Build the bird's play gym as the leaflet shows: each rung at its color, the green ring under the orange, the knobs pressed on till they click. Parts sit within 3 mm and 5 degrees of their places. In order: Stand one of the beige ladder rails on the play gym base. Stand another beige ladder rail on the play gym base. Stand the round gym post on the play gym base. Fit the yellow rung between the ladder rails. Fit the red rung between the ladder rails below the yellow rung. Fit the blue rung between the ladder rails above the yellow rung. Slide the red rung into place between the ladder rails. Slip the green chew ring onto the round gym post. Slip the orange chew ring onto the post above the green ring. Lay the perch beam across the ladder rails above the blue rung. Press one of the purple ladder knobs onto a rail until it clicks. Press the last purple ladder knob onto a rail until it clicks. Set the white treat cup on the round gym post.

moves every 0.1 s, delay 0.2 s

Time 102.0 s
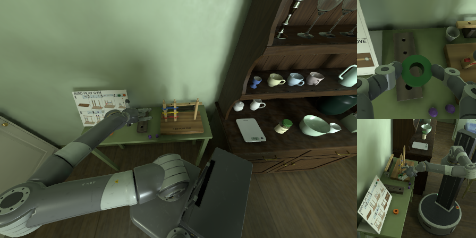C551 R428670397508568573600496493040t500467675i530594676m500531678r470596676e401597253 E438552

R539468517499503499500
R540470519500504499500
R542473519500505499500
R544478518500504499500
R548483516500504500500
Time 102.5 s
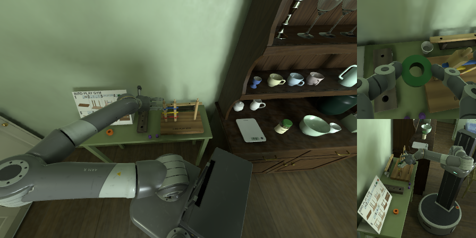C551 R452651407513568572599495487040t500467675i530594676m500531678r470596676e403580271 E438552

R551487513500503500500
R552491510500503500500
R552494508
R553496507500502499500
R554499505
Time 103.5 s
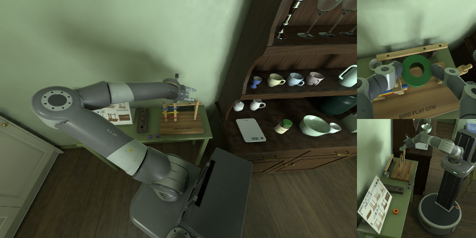C551 R506643417518569570598495480040t500467675i530594676m500531678r470596676e418564311 E438552

R548507501
R538509500
R523507499
R509503499
R502500499500501500500
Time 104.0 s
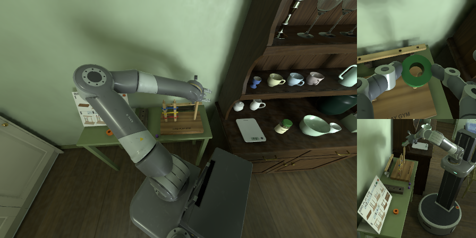C552 R532646417519569570597495478040t500467675i530594676m500531678r470596676e435561333 E438552

hold
hold
R500506501
R500512500
R500519500
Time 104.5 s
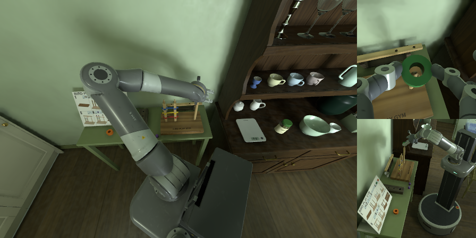C551 R535647417520569570597495478040t500467675i530594676m500531678r470596676e437561335 E438552

R500524500
R500525500
R500526500
R500534500
R499542500
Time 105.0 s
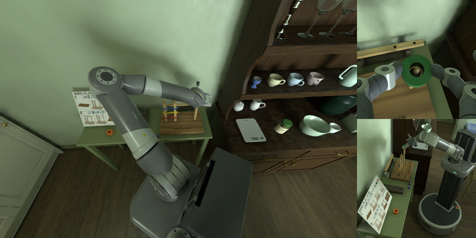C551 R535659418520569570597495478040t500467675i530594676m500531678r470596676e436571342 E438552

R500546500
R500547500
R500547499
R500547499
R500546499
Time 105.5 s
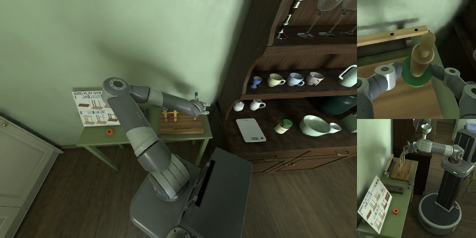C551 R535683418520569569597495478040t500467675i530594676m500531678r470596676e435592352 E438552

R500545500
R499539500
R499530499
R500520499
R500511500
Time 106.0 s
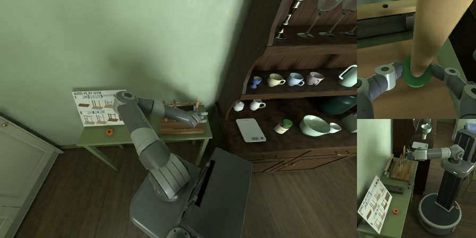C552 R535706418520569570597495478040t500467675i530594676m500531678r470596676e436611357 E438552

R500505500
hold
hold
hold
hold
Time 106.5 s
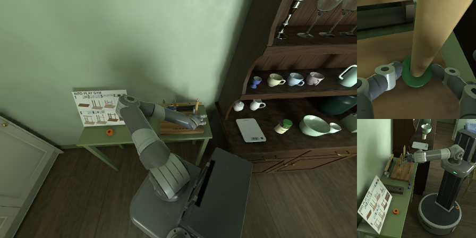C551 R535711418520569569597495477040t500467675i530594676m500531678r470596676e436614357 E438552

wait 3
R500499500t500513497m500478494
Rt500501500m500499500
R500499500t500498500m500501500
Rt500497500m500502500
R500499499t500496500m500502500
R499498498t500500499m500499500
R495492492499499500500t500492500i500510495m500508500r500510495
R490484485497498500500t500491500i500519489m500509499r500517490
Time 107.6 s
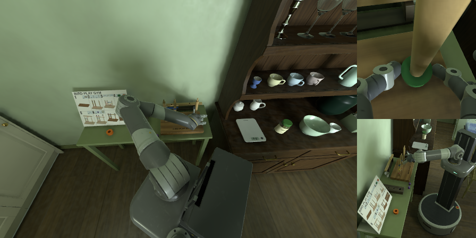C551 R535711418520569569597495477047t500464676i530594676m500534678r470596676e436614357 E438552

R480476479493495501500i500520488r500521487
R470472477489492502500t500495500i500519488m500504500r500518487
R461473479486491503500i500513491m500502500r500512491
R456476483485490504500i500508494
R453480486486490505500i500503497r500505496
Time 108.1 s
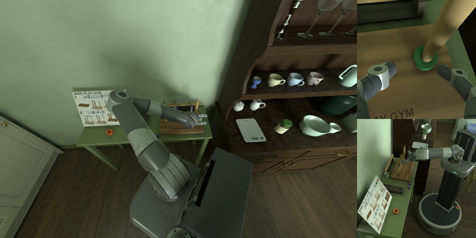C551 R526701409514576564599494485064t500456676i530616664m500543678r470618663e431600351 E438552

R452483488487491506500i500501499r500504496
R450485491489493506500i500502498e493464469
R449486492491494504500
R447489492493496503500
R447491493495497502500
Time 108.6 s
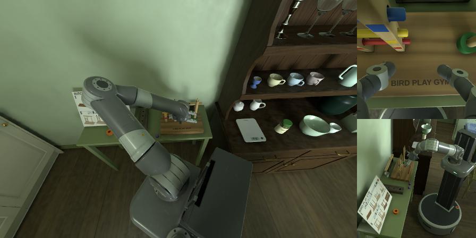C551 R497690400497590544600502503066t500455676i530622659m500544678r470624657e425571331 E438552

R446493493497497501500
R446495494498498500500
R446497494500499499500
R446499494501499498500
R446503493502498497500e478514453
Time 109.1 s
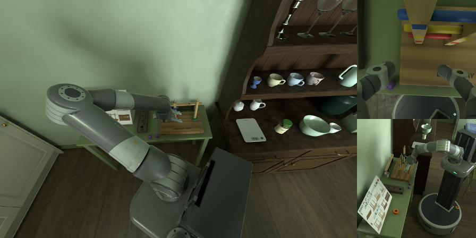C551 R471686396494592538600504507066t500455676i530623659m500544678r470625657e417567313 E438552

R447506492503498496500
R447510492505497496500
R448513493506495497500
R449516493506493498500
R449517493507491499500
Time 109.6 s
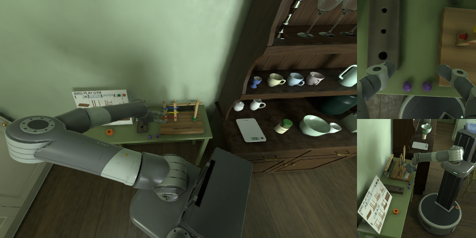C551 R442688392499591542599497510066t500455676i530623659m500544678r470625657e406574287 E438552

R449516493507489500500
R449515493507488501500
R449513495507487503500e493532473
R449512495506485504500e493535474
R449511495506485504500e495535478
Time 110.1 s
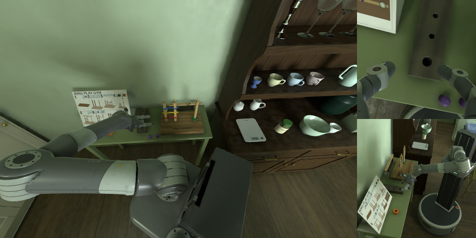C551 R410697388490584553595493529066t500455676i530623659m500544678r470625657e400592266 E438552

R449511496506484504500e497535483
R449510497506484504500
R449509497506484505500
R448510497506484506500
R450512498506484505500
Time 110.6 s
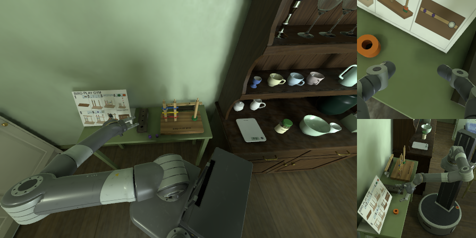C551 R385702386472578556585494552066t500455676i530623659m500544678r470625657e398606258 E438552

R459512499505486504500
R470510500503490504500
R485506501
R496502501501498501500
R500499501
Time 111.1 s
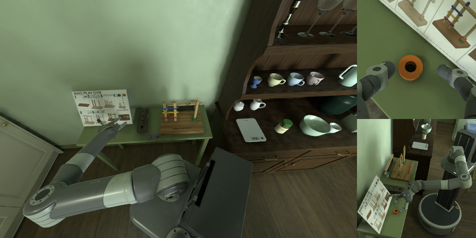C551 R360709384452570552570494571066t500454676i530623659m500544678r470625657e398623256 E438552

hold
hold
hold
R499511501t500505500i500502498m500495500
R498521502
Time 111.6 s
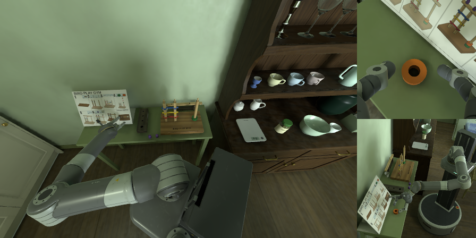C551 R359709384450569552569494573066t500454676i530623659m500544678r470625657e398624257 E438552

R498523503t500505500m500495500
R498519503500500501500t500505500m500495500
R499511502t500505500m500495500
Rt500505500m500495500
Rt500505500m500495500
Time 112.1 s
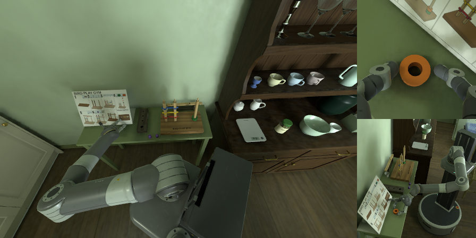C551 R358719386450569552569495573054t500460676i530622660m500538678r470625657e398631259 E438552

Rt500505500m500495500
R500500500t500504499m500494498r500499501
Rt500513497i500499500m500479494r500495505
Rt500522493i500496504m500465487r500493506
R500499500t500525491i500493506m500462485r500493506
R500490500t500527491i500493505m500462485r500492506
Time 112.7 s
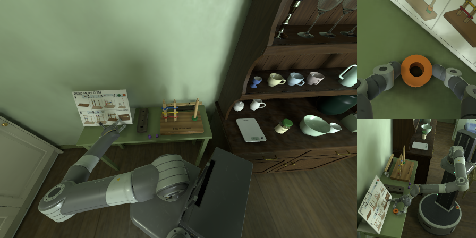C551 R358719386450569552569495573045t500465676i530621660m500533678r470624658e398632259 E438552

R500481500i500493505r500492506
R500477500i500493505m500461485r500492506
R501479500i500493505r500492505
R500487500r500492505
Ri500499501r500494504
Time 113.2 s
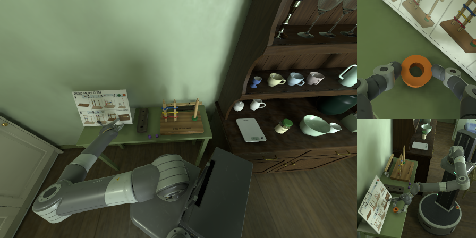C551 R358712386450569552569495573043t500466675i530610668m500532677r470612667e398627258 E438552

Ri500501499r500494504
hold
R502498501r500499500
R512489504500501500500
R524479508
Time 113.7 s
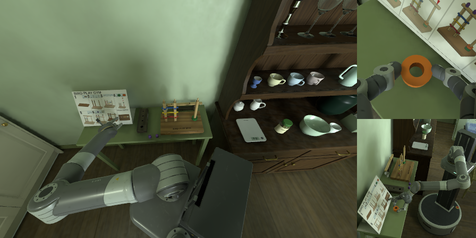C551 R358709386450569552569495573043t500466675i530604673m500532677r470602674e398624258 E438552

R535473512500501500500r500497501
R542472516500502499500
R545472518500503499500r500496502
R546472517r500496502
R546472517500502500500
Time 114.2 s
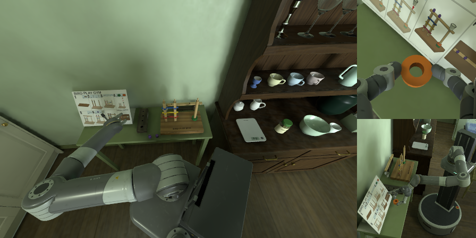C551 R372698391451569554570494571043t500466675i530603673m500532677r470599674e397617261 E438552

R545472517500503500500e498486520
R545473517500503499500
R545472517500502499500
R546472517500502499500
R546471517500502499500
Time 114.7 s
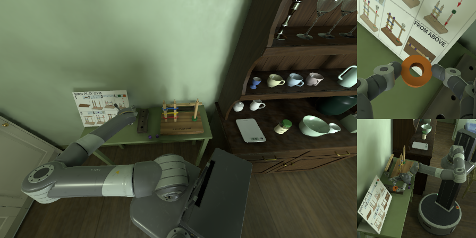C551 R400683401455569556574494567043t500466675i530603673m500532677r470596676e396608275 E438552

R544471517499502499500
R544470517499503498500
R544470516499504498500e508478528
R544469515499504498500e509479527
R544470515499506498500
